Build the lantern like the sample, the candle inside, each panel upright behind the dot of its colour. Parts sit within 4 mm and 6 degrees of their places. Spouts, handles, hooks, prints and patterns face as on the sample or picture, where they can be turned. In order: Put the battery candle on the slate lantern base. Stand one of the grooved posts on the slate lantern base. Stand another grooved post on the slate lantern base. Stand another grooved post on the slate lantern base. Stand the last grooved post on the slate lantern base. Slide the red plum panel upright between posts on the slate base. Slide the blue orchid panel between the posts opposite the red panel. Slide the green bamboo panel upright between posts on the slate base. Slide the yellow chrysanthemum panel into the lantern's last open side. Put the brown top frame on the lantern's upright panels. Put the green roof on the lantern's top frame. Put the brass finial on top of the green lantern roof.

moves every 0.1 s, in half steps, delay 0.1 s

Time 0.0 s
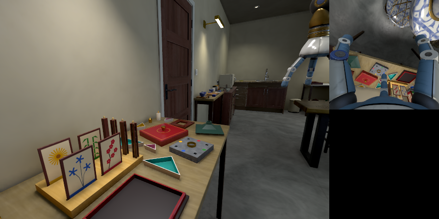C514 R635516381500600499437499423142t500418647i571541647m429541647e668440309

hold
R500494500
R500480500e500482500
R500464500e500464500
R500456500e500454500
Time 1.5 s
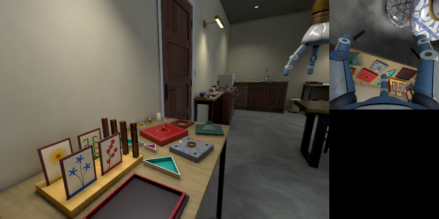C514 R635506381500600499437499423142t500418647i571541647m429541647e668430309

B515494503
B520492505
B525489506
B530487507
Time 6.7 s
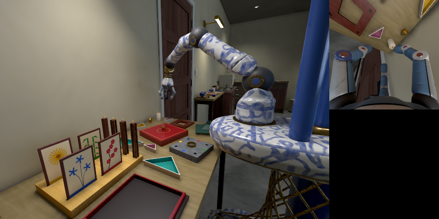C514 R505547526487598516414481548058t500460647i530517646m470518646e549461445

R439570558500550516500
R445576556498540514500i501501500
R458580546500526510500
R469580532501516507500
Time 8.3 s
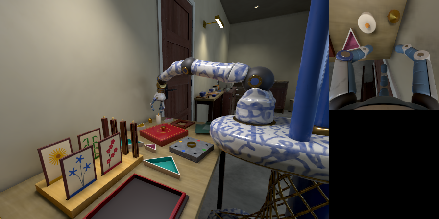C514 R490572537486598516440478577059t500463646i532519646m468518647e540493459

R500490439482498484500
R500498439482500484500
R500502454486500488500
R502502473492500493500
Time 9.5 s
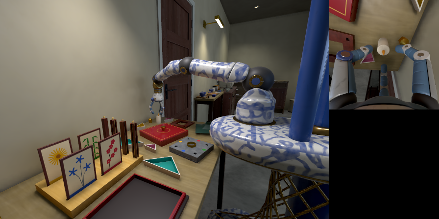C514 R490575522498600503438496578059t500463646i532519646m468518647e537494455

R499546498
R500530500
R501516502
R500508500
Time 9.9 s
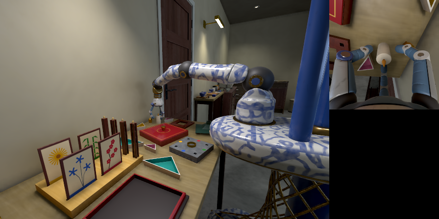C514 R490584522498600502438497578059t500463646i532519646m468518647e536500457

R500502500
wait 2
Rt500503500i498499500m502499500
Rt500505500i496498500m504498500
Rt500505500m504498500
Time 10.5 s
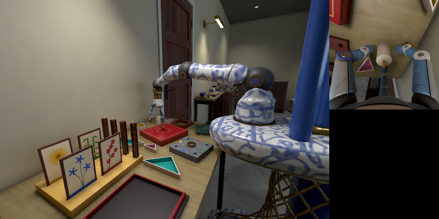C514 R490584522498600502438497578058t500463647i532518646m468518647e536500457

Rt500505500i496498500m504498500
Rt500505500i496498500m504498500
Rt500505500i496498500m504498500
Rt500505500i496498500m504498500
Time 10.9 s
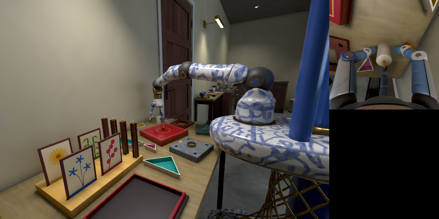C514 R490584522498600502438497578045t500471646i527516646m473515646e536500457

Rt500505500i496498500m504498500
Rt500505500i496498500m504498500
Rt500505500i496497500m504498500
Rt500505500i496497500m504497500
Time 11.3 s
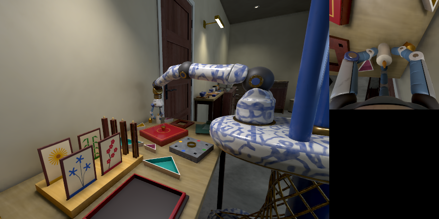C514 R490584522498600502438497578034t500477647i522513646m478513647e536500457

Rt500499500i496497500m499500500
Rt500502499i498499499m503498499
Rt500506497i494497497m507495497
R500498500t500508497i493496497m509494496
R500482500
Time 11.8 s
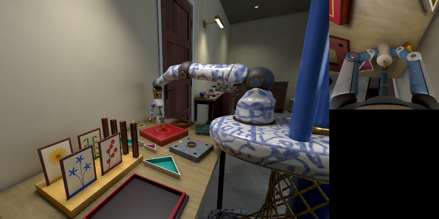C514 R490584522498600502438497578031t500478646i520512646m479513647e536500457

R502464499
R509440498m508495497
R519424495e501442479
R546422487
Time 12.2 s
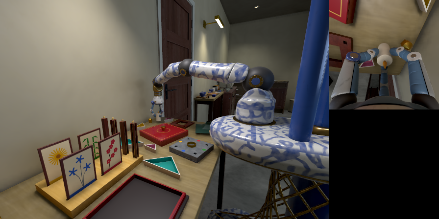C514 R491575522498600502438497578030t500478646i520512646m479513646e537491454

R569432478
R590448472
R602466470t500508497i492495496m509494496
R606480467i490494496m510493496
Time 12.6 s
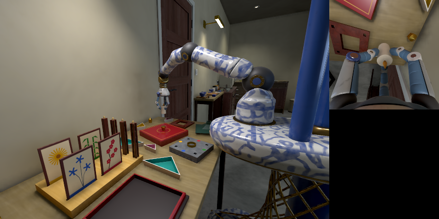C514 R504563518497600503438496578030t500478646i520512646m479513646e539475447

R609488467t500509496i490494495m511493495
R609492467t500509497
R610494469e538448477
R610496469
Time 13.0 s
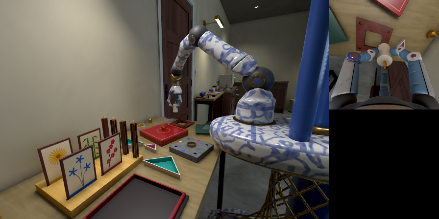C514 R526560511497600503438496578030t500479646i520511646m479513646e548459441

R610496469
R609498470
R608498468
R608500468
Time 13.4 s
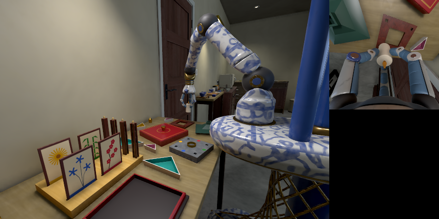C514 R552559504497600503438496578030t500479647i520511646m479513646e561447437

R608500468
R597500471
R581498477
R560498483t500508497i492496497m509493496
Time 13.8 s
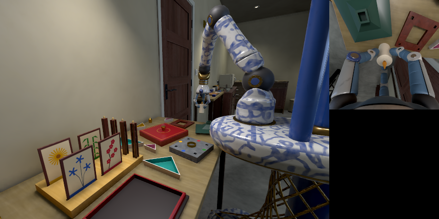C514 R571559498497600503438496579030t500479647i520511646m479513646e569442436

R543500489t500507497i493497497m508494496
R523500494t500506498i494497498m507494497
hold
hold
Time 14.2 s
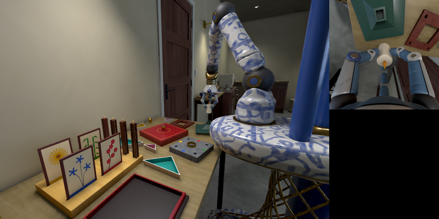C514 R580559495497600502438497579030t500479647i520512646m479512646e574440436

hold
B500502500
B500506500
R499500498 B500513500
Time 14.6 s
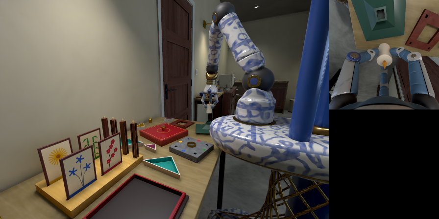C514 R580559495498600502438497579030t500478647i520512646m479512646e573440435

B500521500
B499528500
B499534500
B499539500
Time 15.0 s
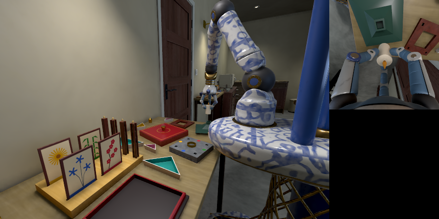C514 R576559488498600502438497579030t500478647i520512646m479512646e570440429

B499544500
B499548500
B499552500
B499555500
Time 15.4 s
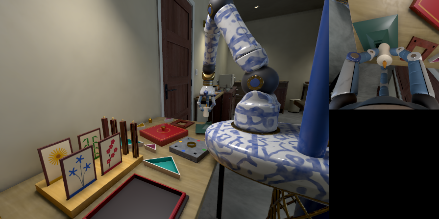C514 R568559472498600502438497579030t500478647i520512646m479512646e561440413

B499557500
B499558500
Rt500507497i494496497m508496497 B499557500
B499556500
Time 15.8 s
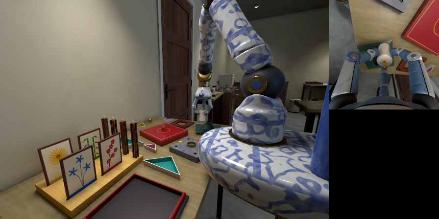C514 R556559451498600502438497579030t500478647i520512646m479512646e550440392

B499554500
B499552500
B500548500
B500543500
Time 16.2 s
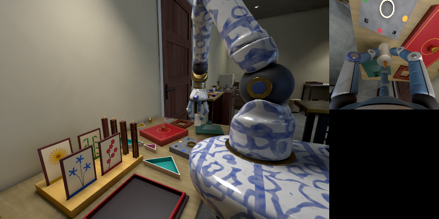C514 R544559429498600502438497579030t500479646i520512646m479513646e537440367

B499537500
Rm507494497 B499531500
B500525500
B500519500
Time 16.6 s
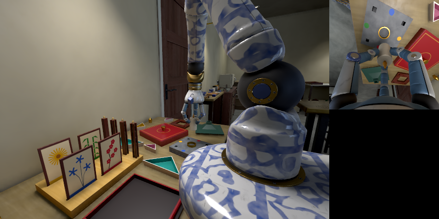C514 R537559415498600502438497579030t500479646i520512646m479513646e530440355

B500512500
hold
hold
R501502502
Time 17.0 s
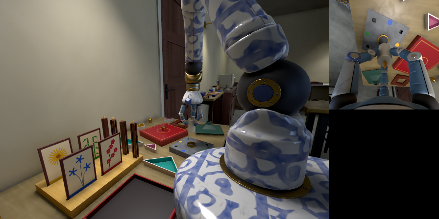C514 R535559412498600502438497579030t500479646i520512646m479513646e528440353

R500512497
R499528496499500498500
R500548497
R500560497499500498500
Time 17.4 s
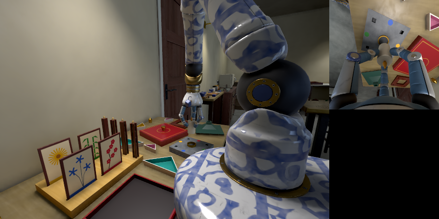C514 R535562412498600502438497579030t500479646i520512646m479513646e528441355

R502548499
R500528500t500508497i491496497m509493496
R500512500i490495496m510492495
R500506500t500506498i494497498m507494497
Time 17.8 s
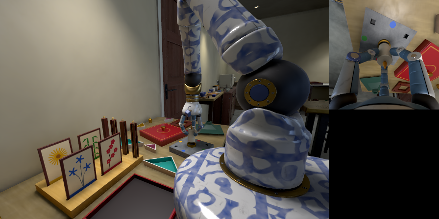C514 R535572411499600501438499579030t500479646i520512646m479513646e525446361

hold
hold
Rt500507497
hold
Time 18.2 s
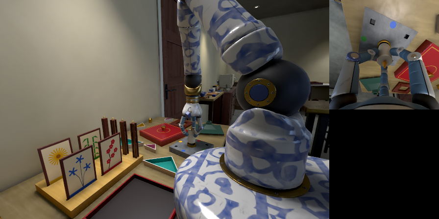C514 R535573411499600501438498579030t500478647i520512646m479512646e525446362

hold
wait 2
R499498498
hold
hold
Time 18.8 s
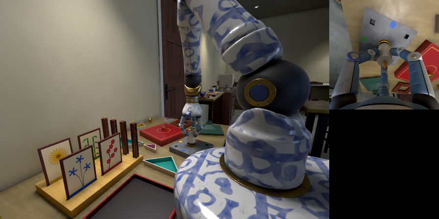C514 R535573411499600501438498579030t500479646i520512646m479512647e525446361

hold
R501506502
R502514503
R502518503
R501516502
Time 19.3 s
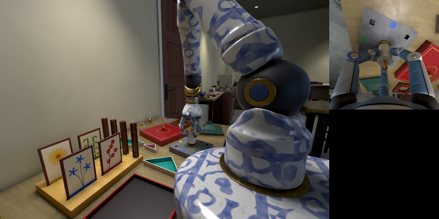C514 R535574411499600501438498579030t500479646i520512646m479512647e525447362

R500514500
R500512500
hold
hold
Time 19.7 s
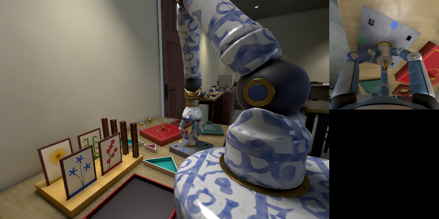C514 R535577412499600501438498579030t500479646i520512646m479512647e525449365

hold
Rt500503499i497498499m504497499
Rt500499500i499500500m501500500
R500500500i501501500m499500500
Rt500499500i502501500m499501500
Rt500498500i502501500m498501500
Rt500497500i502501500m497501500
Rt500492500i505503500m494503500
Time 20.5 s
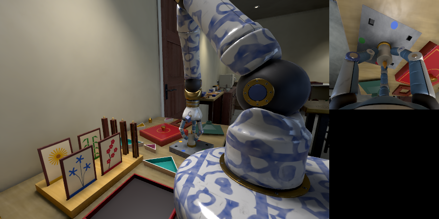C514 R535577412499600501438498579035t500476647i522513646m477514647e525449365

Rm497502500
hold
hold
Ri501500500
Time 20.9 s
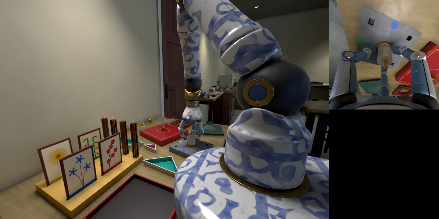C514 R535577412499600501438498579047t500469647i527516647m473516647e525449365

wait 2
R500482500
R497462500
R487442500
R472432500
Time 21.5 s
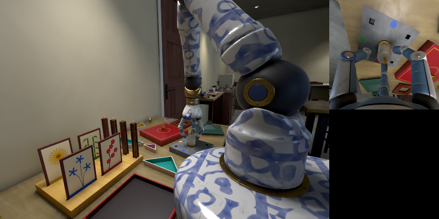C514 R535574412499600501438498579047t500468647i527516647m473516647e525447362

R443432499499502498500
R418440499499504498500
R400452500499504498500
R393462501500504500500e462504469
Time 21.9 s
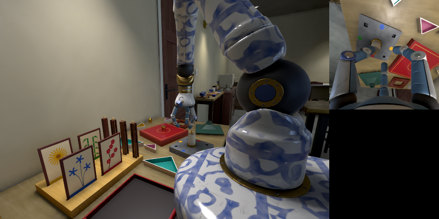C514 R524560412499600501439499579047t500468647i527516647m473516647e523442352

R392466499498504501500e459510474
R392468499498504501500
R392470499498506501500
R392470499
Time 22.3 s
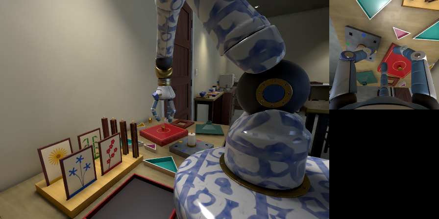C514 R499552412500600500442500581047t500468647i527516647m473516647e513444345

R392470499500504500500
R392468499500504500500
R392468499498506501500
R393468501
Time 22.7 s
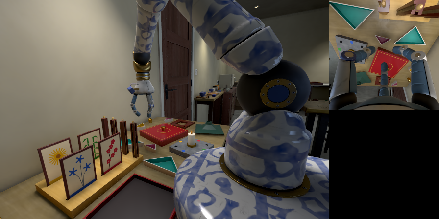C514 R479546411501600500445500583047t500468647i527516647m473516647e507448344

R393470501501504502500
R393470501501504502500
R392472499498504501500
R393480501498504501500
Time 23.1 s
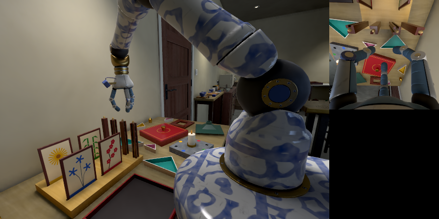C514 R456539411501600500447500585047t500468647i527516647m473516647e498456346

R403500500
R419518501501502502500
R451526503
R481524502
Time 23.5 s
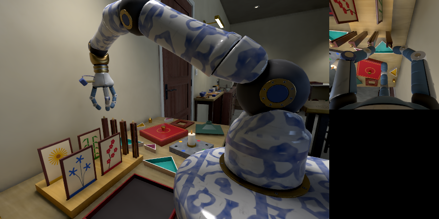C514 R436538411501600500449501586047t500468647i527516647m473516647e490470352

R497516500
R500508500
hold
hold
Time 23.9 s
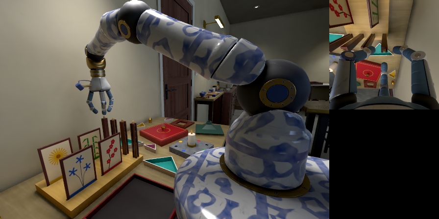C514 R434542411501600500450501586047t500468647i527516647m473516647e488472353

hold
R500512500t500503500i498499500m503498500
R501528502t500506500i496498500m504497500
R501546502t500505500e489514496
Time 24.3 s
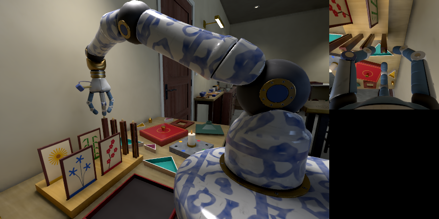C514 R434545412500600500450500586042t500471647i526515647m475515647e488473353

R500560500500498500500t500503499i496498499m504497498e486518496
R500572500t500506498i492495498m509495497e486524498
R500578500t500501500i499499500m501500500e487526500
R502578499t500499501m498501501e487528503
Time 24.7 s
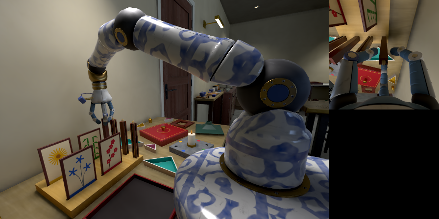C514 R433557412501600500449501586030t500477646i520512646m481511645e486476352

R502572499t500497501e490526503
R500552500e492522503
R500532500e494514502
R500516500e497506500
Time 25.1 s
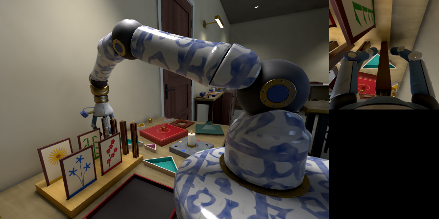C514 R433571412501600500449501586035t500474647i522513646m478512646e483483353

R500508500
R500504500
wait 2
Rt500505500i496498500m504498500
hold
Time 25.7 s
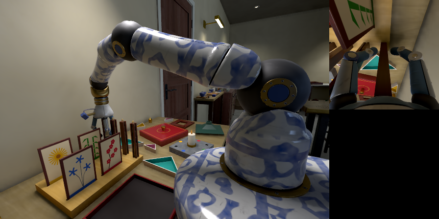C514 R433571412500600500449500586035t500474647i522513646m478512646e483483353

Rt500505500i496498500m504498500
Rt500505500i496498500m504498500
Rt500505500i496498500m504498500
Rt500500499i496498500m504498500
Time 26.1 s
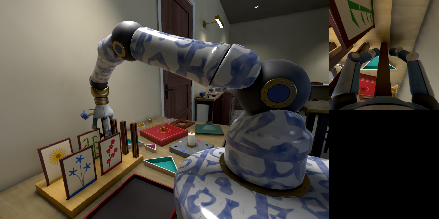C514 R433571412500600500449500586024t500480647i517510646m483510647e483483353

Rt500499499i496498500m504498500
Rt500502499i500499500m501500500
Rt500506499i496498498m504498498
Rt500510497i492495495m508495495
Rt500511496i489493494m511494494
hold
R500494500
R500478500t500509496i491493495m509494495
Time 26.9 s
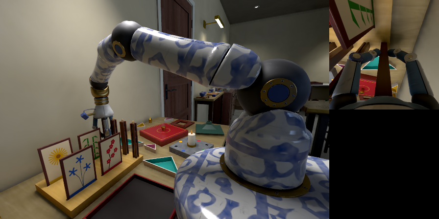C514 R434571412501600500449500586018t500482647i514509646m486508646e483483353

R500452500
R501426502
R504410502
R512398506
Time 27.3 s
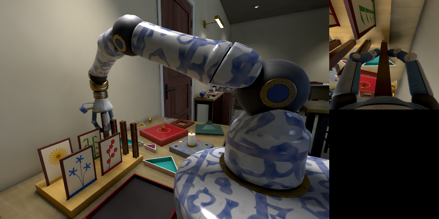C514 R433563412500600500449500586018t500482647i514509646m486508646e485479353

R533404512500502500500
R564424523500504500500
R589452532499506498500
R601472534499506498500e536452497
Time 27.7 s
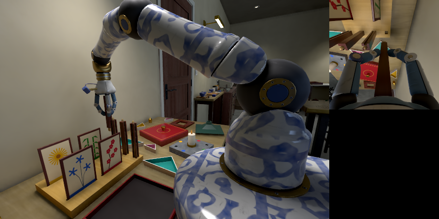C514 R443543415500600500450500587018t500482647i514509646m486508646e493465352

R606488533500506500500e536458497
R609500528500506500500e537460499
R611506521499508498500
R611510514499508498500
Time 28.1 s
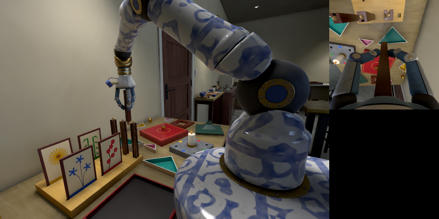C514 R462541421499600500454500589018t500482647i514509646m486508646e499458351

R611516504500508497500
R610518494500508497500i491492495
R607518484500508497500
R606518472500508500500
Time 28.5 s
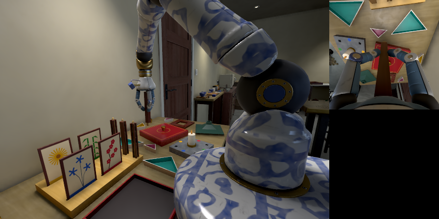C514 R489544422500600500460500592018t500482647i514509646m486508646e510449350

R603520462500508500500
R600520452499508498500e539468475
R595518445500508497500
R590518439500508497500
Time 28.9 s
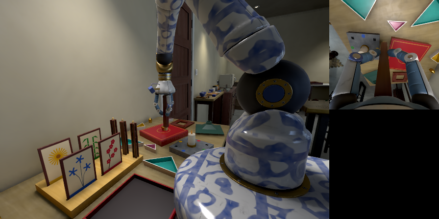C514 R510549413499600500465500594018t500482647i514509646m486508646e519441345

R589520435499506498500
R586526432499506498500
R576534438
R560548447499502498500
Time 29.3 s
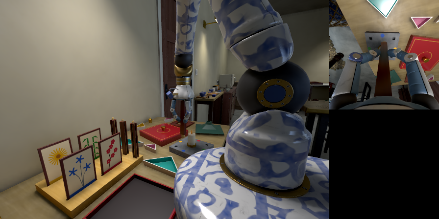C514 R526553401500600500469500595018t500482647i514509646m486508646e528436340

R541548465
R520538484i491491494m509495495
R506522495
R500512500
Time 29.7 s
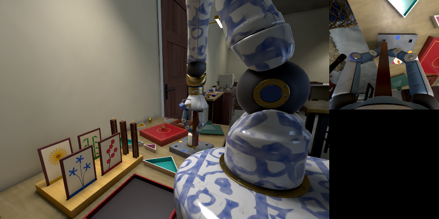C514 R536562393500600500470500595018t500482647i515509646m486508646e530436343

hold
hold
hold
R498506501499504498500
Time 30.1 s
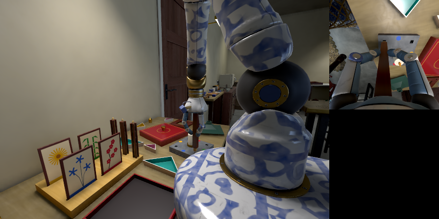C514 R536564393500600500470500595018t500482647i515508646m486508646e529437344

R498512501499508498500
R498516501
R500514500
R503512500m508494496
